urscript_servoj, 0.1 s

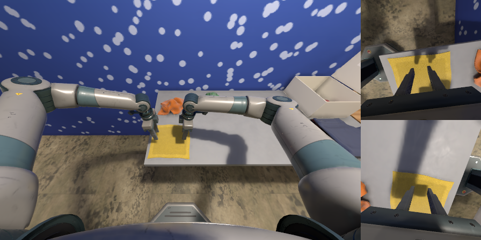R joints 73 22 -92 100 75 -79 -12, 559 -21 67, -1 10 -99, -100 -1 1, 44. L joints 88 36 -113 107 83 -62 -17, 559 152 66, -1 -11 -99, 100 1 -1, 44. Torso joints 749. Base. Head 0 49. Camera 135 1 691, 66 0 -75, 0 -100 0
servoj([1.2800, 0.3885, -1.6021, 1.7512, 1.3019, -1.3786, -0.2069]) # right
rq_move(167) # right
servoj([1.5329, 0.6251, -1.9649, 1.8634, 1.4484, -1.0808, -0.3042]) # left
rq_move(168) # left
set_torso([0.749])
set_base([0.000, 0.000, 0.0000])
set_head([0.0017, 0.8500])

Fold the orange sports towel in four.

servoj([1.2477, 0.3791, -1.6375, 1.7244, 1.2629, -1.3316, -0.2098]) # right
servoj([1.4841, 0.6178, -1.9787, 1.8423, 1.3956, -1.0481, -0.2914]) # left
set_base([0.000, 0.000, 0.0001])
set_head([0.0019, 0.8489])
